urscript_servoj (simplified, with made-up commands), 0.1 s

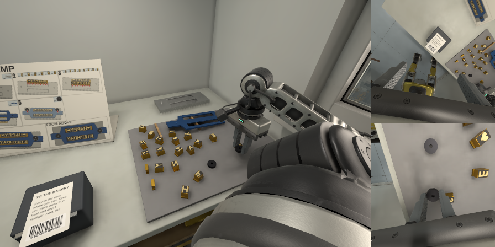R joints -52 48 71 129 -104 113 113, 172 -483 920, 0 0 -100, 91 -42 0, 25. L joints 150 -12 -130 44 -16 107 -136, 401 -42 1276, 0 0 -100, 0 -100 0, 110. Torso joints 387. Base. Head -55 35. Camera 91 -72 1277, 47 -67 -58, -82 -58 0
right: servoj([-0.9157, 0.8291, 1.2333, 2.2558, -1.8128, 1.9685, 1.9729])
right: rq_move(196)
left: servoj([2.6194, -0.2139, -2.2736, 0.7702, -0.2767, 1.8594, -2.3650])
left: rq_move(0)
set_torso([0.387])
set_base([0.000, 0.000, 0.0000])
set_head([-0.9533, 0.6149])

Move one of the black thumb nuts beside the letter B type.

right: servoj([-0.8506, 1.0331, 1.0618, 2.2105, -1.7793, 1.8800, 2.1660])
right: rq_move(211)
left: servoj([2.6206, -0.2111, -2.2736, 0.7801, -0.2764, 1.8527, -2.3637])
set_torso([0.389])
set_base([0.000, 0.000, 0.0001])
